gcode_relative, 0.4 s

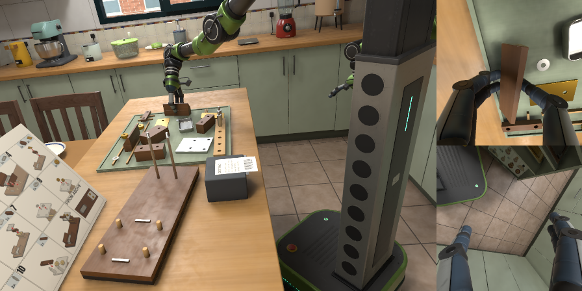R 152 -224 856, 42 -2 -91, 91 -4 42, 126, tips 0 -75 146, 12 74 147, -12 74 147. L 656 318 901, 1 1 -100, -60 80 0, 24, tips 0 21 144, 12 -20 146, -12 -20 147. Base. Camera -510 947 1386, 72 -51 -47, -62 -77 -11

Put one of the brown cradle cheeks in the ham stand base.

T2 G91 G1 X16.9 Y31.2 Z46.1 A-0.9 B-7.8 C6.9 S9.2
